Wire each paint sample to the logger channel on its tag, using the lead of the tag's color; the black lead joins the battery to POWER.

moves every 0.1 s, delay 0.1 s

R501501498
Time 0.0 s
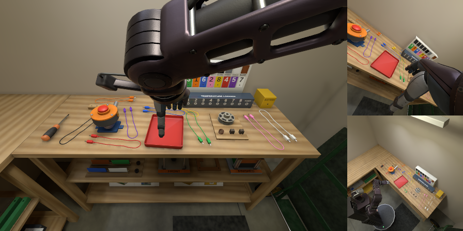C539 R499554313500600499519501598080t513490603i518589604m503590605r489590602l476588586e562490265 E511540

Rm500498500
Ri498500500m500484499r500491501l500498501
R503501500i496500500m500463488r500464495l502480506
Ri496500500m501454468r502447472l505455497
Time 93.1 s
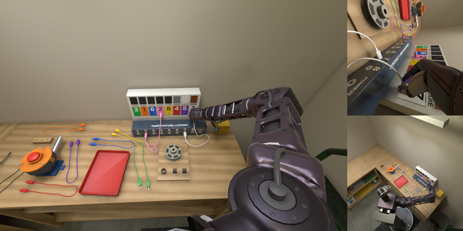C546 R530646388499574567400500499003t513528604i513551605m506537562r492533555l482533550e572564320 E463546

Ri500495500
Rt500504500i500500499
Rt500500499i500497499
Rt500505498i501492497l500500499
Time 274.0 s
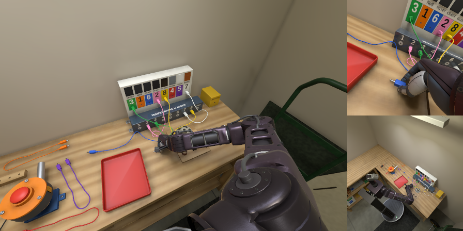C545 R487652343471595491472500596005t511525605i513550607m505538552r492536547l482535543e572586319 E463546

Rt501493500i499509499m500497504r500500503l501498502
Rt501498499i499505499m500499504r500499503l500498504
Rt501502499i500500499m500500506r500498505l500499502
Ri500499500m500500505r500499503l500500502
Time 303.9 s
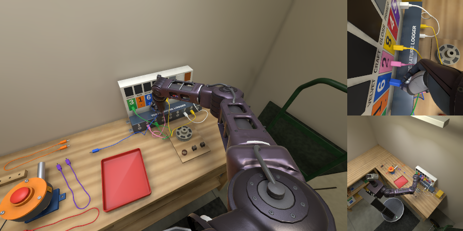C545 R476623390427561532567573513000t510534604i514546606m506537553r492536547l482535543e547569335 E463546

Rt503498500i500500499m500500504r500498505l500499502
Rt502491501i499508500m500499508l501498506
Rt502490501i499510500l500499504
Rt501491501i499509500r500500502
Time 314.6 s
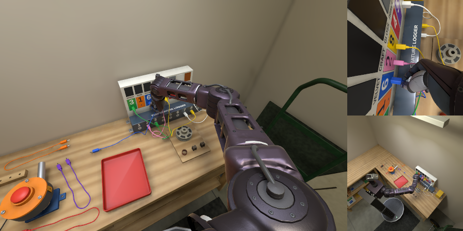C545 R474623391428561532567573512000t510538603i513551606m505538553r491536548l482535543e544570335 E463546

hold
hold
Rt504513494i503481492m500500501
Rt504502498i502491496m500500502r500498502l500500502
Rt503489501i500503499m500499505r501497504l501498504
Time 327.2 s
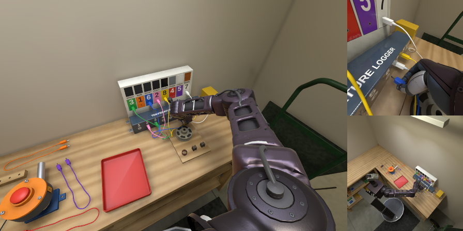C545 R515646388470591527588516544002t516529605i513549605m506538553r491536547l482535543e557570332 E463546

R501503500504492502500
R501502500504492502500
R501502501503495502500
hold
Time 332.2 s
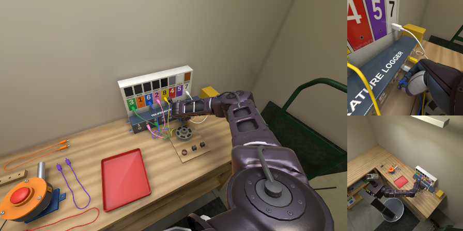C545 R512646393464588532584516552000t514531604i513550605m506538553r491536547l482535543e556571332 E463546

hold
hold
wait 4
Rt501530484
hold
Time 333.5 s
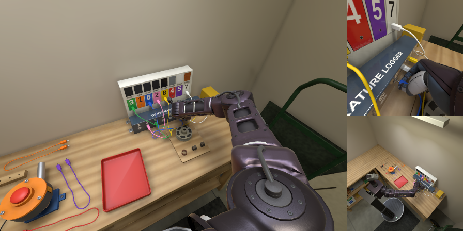C545 R512646393464588532584516552000t514531604i513550605m506538553r491536547l482535543e556571332 E463546

R498502504
Rt504535478
R498503503t505534479i510458468
Rt506532481
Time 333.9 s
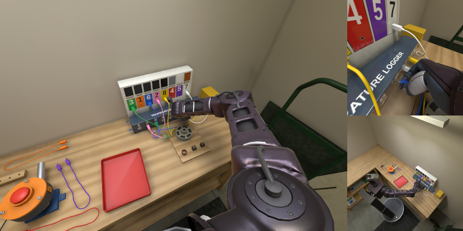C545 R512646393464588532584516552000t511533603i513552605m506538553r491536547l482535543e555572332 E463546

hold
hold
R499502501t506529485i509461475
R500502499t505526487i508463478
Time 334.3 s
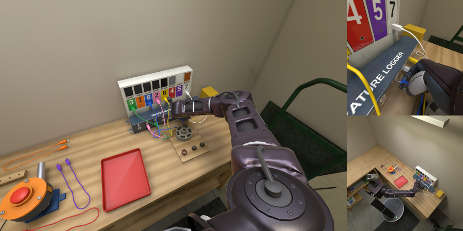C545 R512646393464588532584516552000t511533603i513552605m506538553r491536547l482535543e555572332 E463546

R501502498t504524488i507465480
R501503498t504523489i507467482
R501502497t503522490i506468483
R501502497i506470484
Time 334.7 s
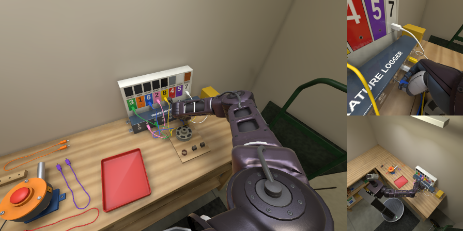C545 R512646392464588532584516552000t512531604i513550605m506538553r491536547l482535543e556571332 E463546

hold
Rt503519493i504479490
Rt503511497i502487495l500500499
Rt503512496
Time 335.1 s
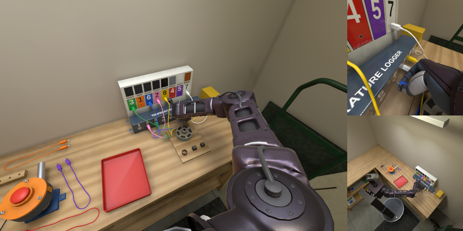C545 R513646391464588532584516552002t511528605i513548605m506538553r491536547l482535543e557571332 E463546

hold
Ri502487495
hold
hold
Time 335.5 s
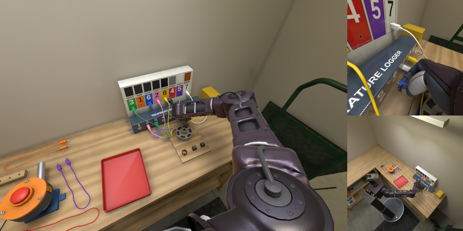C545 R513646391464588532584516552002t512528605i513548605m506538553r491536547l481535542e557571332 E463546

R501502501500506500500
R502502500500511500500e488497504
R501502500500512500500
R501501501500509500500
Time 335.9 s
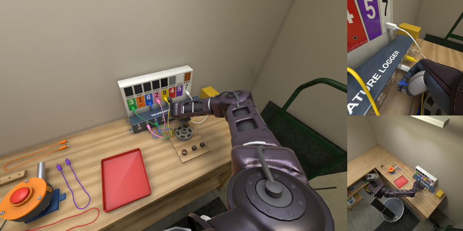C545 R513646391467587535589516544002t512528605i513548605m506538553r491536547l481535542e556571332 E463546

R501502501499505500500
hold
hold
Rt504513496i502488495
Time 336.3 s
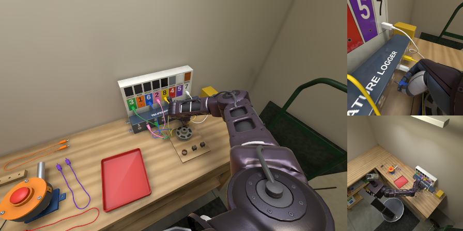C545 R513646391470588537591516538002t512528605i513548605m506538553r491536547l481535542e554572332 E463546

hold
hold
hold
hold
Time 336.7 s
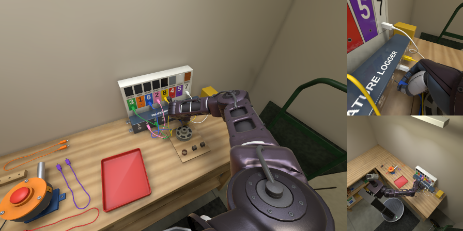C545 R513646391469588537591516538003t514527605i513548605m506538553r491536547l481535542e554572332 E463546

hold
Rt501515495i502487495l500500501
R500502502t501516495i503486495
R500502503
R500502504i502485494
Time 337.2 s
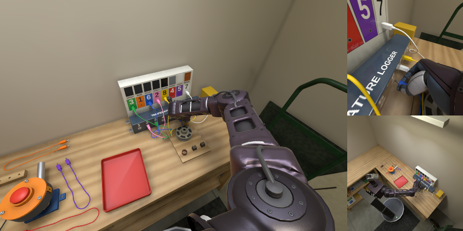C545 R513646391469588537591516538002t514528605i514548605m506538553r491536547l481535543e553572333 E463546

R499502504
R499502504
R499502504
R499502505
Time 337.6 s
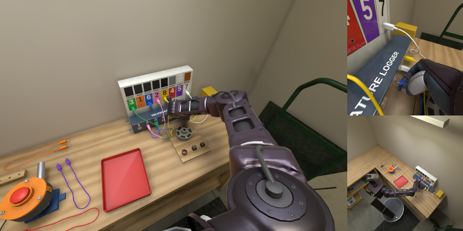C545 R512646393469588537591516538002t513528605i513548605m506538553r491536547l481535543e552572333 E463546

R499502505t504517494i503484493
R499503505t505520493i504481491
Rt505523491i504478489
Rt506526489i505476487
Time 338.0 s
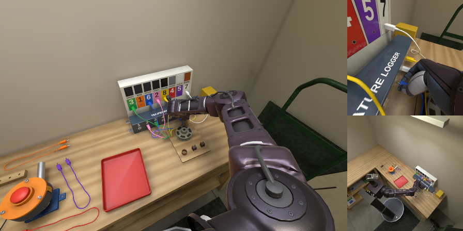C545 R512646394470588537591516538002t512528605i513548605m506538553r491536547l481535543e551572333 E463546

Rt507529486i506473485
Rt507531484i506471482
hold
hold
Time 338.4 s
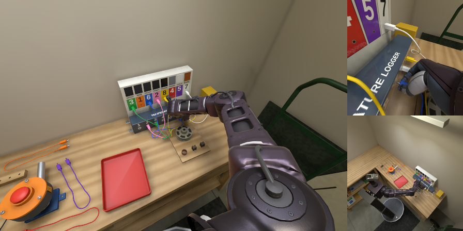C545 R512646394470588537591516538001t512529605i513548605m506538553r491536547l481535543e551572333 E463546

Rt509539475i510463473
Rt509541473i510462470
R499502504t509541472
R499502505i511461469
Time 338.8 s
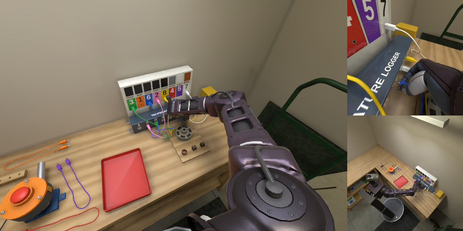C545 R512646394469588537591516538000t512530604i513549605m506538553r491536547l481535543e551572333 E463546

Rt510539474i511459468
R499503505t511537476
hold
hold
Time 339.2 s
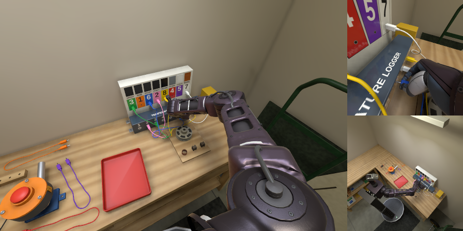C545 R512646394470588537591516538000t510533603i513551605m506538553r491536547l481535543e551572333 E463546

hold
hold
R498504504
R498504505
R497503506
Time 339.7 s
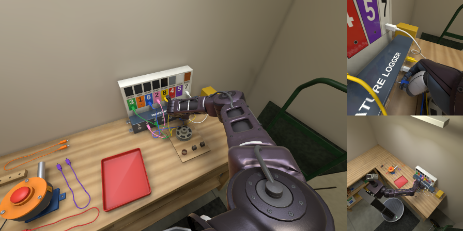C545 R512646394470588537591516538000t510533603i513551605m506538553r491536547l481535543e550572333 E463546

hold
R496503506
Rt513535476i512457467
hold
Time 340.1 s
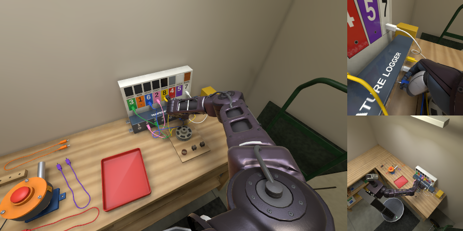C545 R511646395470588537591516538000t510534603i513552605m506538553r491536547l481535543e550573334 E463546

hold
R497504505501502501500t513533478i512458469
R497504504501504501500t513532480i511458470
R497504503500505500500t513531481i511459472
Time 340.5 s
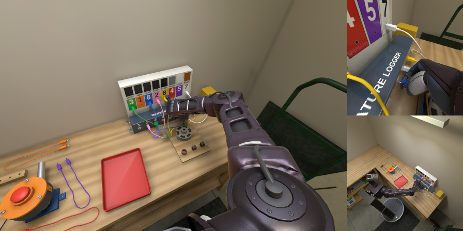C545 R511646395470588538592516537000t510534603i513552605m506538553r491536547l481535543e550573334 E463546

R498504502499504500500
R500503502500503500500t509531482
hold
hold
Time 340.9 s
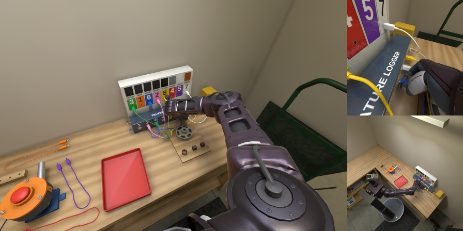C545 R511646394472588539594516532000t514533603i513552605m506538553r491536547l481535543e549573333 E463546

R500503503t508530482i510460473
R501503504
hold
R500503505
hold
R499502505
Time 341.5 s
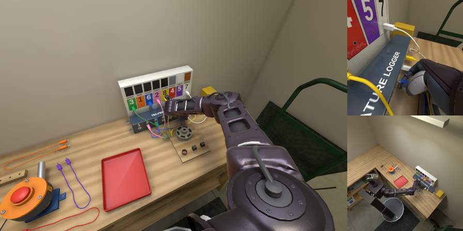C545 R511646394472588539594516531000t513533603i513552605m506538553r491536547l481535543e548573334 E463546

hold
hold
hold
R500502503
R500502502
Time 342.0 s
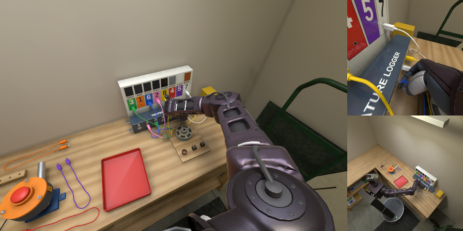C545 R511646394472588539594516531000t513533603i513552605m506538553r491536547l481535543e548573334 E463546

R500502502
hold
hold
R501502502t504516493i504477490
R501502501t499500500i500499500
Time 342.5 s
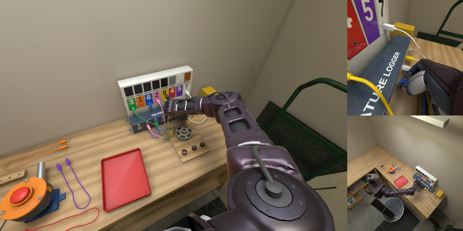C545 R511646394472588540594515531000t514533603i513552605m506538553r491536547l481535543e548573333 E463546

Rt500498500i499503500
Rt501497500i499504500
Rt501492500i500505500m500500502r500500501l500500501
R502502499t500492501i500505500m500497504r500498505l501498504
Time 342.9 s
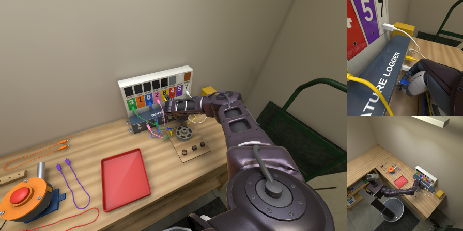C545 R511646393472588540594516531003t513530604i513555605m506538553r491536547l481535543e549573333 E463546

R505502495i500502500m500498506r500499504l501499503
R509503490i500499500m500499506r500498503l501498504
R511504487m500501505r500499504l501499503
R510504487l500499503
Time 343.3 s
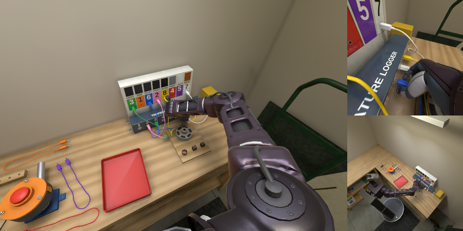C545 R513646391472588540594516531012t513522604i513558605m506535559r491534551l482534547e552573333 E463546

R506503492r500501503
R503503497r500500501l500500501
Rr500500501
hold
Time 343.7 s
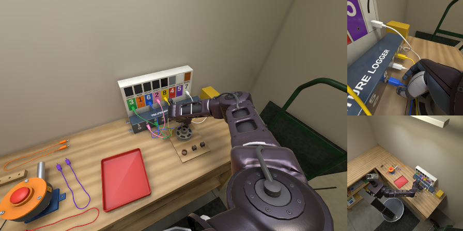C545 R515646387472587540594516531012t513522605i513557605m506536562r492534555l482533550e555572332 E463546

hold
Rt500505500i500495500
R500501500
Rt499505500i500494500
R500502501t499504500i500494500
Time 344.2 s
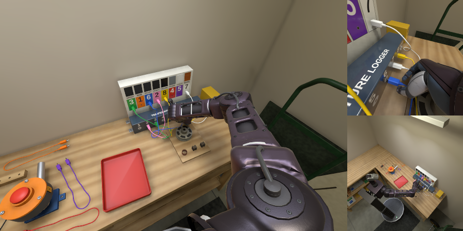C545 R515646387472588540594516531007t513525605i513554606m506536562r492534555l482533550e555572332 E463546

Rt500504500i501494500
Rt500505500i501494500
Rt500505500i501494500
Rt500502500i500497500
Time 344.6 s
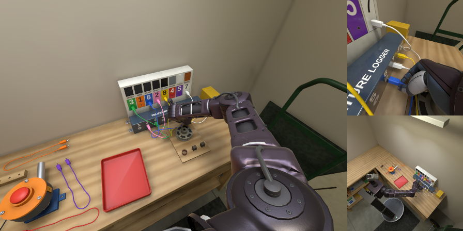C545 R515646387472588540594516531000t513530605i514547606m506536562r492534555l482533550e555572332 E463546

Rt501507497i501491496
R500502502t502516494i503482493m500500498r500500498l501500498
R497501506t502521492i504478491m500500497
R494501509r500500497e486496504
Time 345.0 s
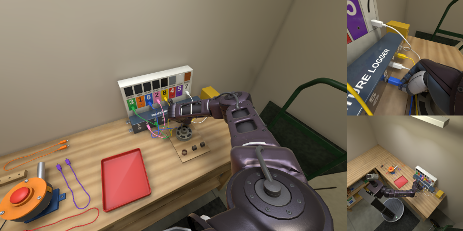C545 R515646387472588540594516531000t512531604i514545606m506536561r492534555l482533549e555573332 E463546

R492500511m500500497l501500498
R491501511r500500498
R492502511m500500497r500500498l500500498
R493502510
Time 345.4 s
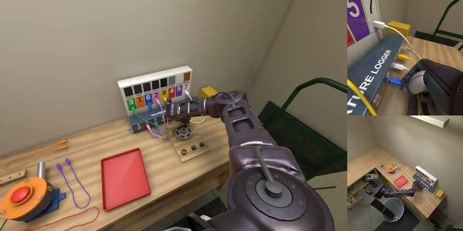C545 R513646390473588539594515530000t509533604i513546606m506537557r492533552l483533547e551572334 E463546

Rm500500497r500500498l500500498
hold
hold
R496502506m500501499r500501498l500501499
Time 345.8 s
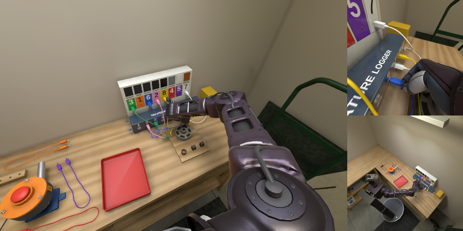C545 R513646390473588539594515530000t509534604i513547606m506537554r492533550l482533545e551573334 E463546

R499502504
R500503503
R500503502
hold
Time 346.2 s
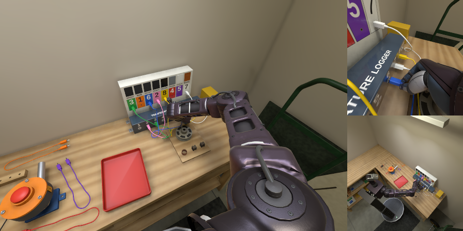C545 R514646389473588539594515531000t510533604i513546606m506538553r492534548l482534544e553572333 E463546

hold
R500502501r500501500l500501499
R501501500t504512495i503485494m500500502r500501501l500500501
Rt502500499i500499498m500499506r500501504l501498502
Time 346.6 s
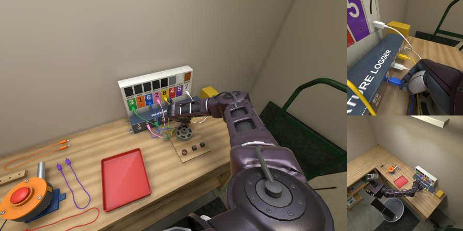C545 R514646388472588540594515531000t511533604i514546606m506538553r492535548l482534543e554572332 E463546

Rt501492500i499508499m500499507r500499504l500499504
Rt500491500i497510499m499499506
R501503501t501491500i498510499m499500504r500498503l500500503
R502503499t500496500i498504500m500500502l501499502
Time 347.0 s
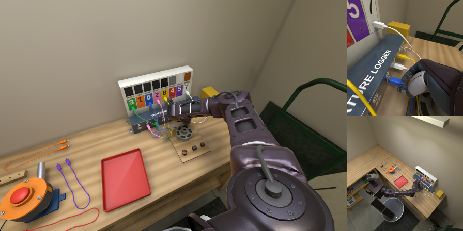C545 R514646388472588540594516531007t512525604i514554605m505536561r492534552l482533547e554572332 E463546

R503504498t500499500r500500502l501500502
R503504500i500499500
R502505501i500499500r500501501
Rl500500501
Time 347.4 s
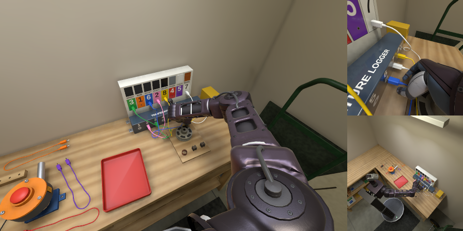C545 R515647388472587540594516531010t512523604i513556605m505536562r492533555l483533549e555572332 E463546

hold
hold
Rt500505500i500495500
hold
Ri501495500
